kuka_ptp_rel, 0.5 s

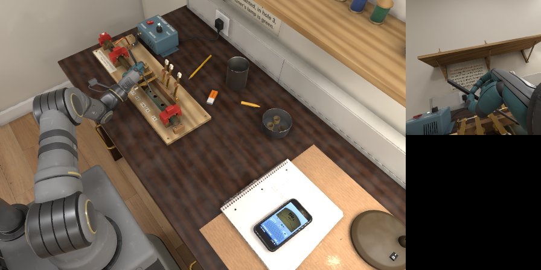R joints -69 79 -9 71 56 -77 36, 461 483 115, 70 69 -18, 64 -51 57, 0, tips 14 30 91, 16 45 92, 6 37 53. Torso joints 551. Base. Camera 157 -303 884, 33 45 -83, 80 -60 0

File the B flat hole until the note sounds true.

PTP_REL {A1 0.04, A2 -0.01, A3 0.05, A4 0.47, A5 -0.13, A6 -0.29, A7 0.38}
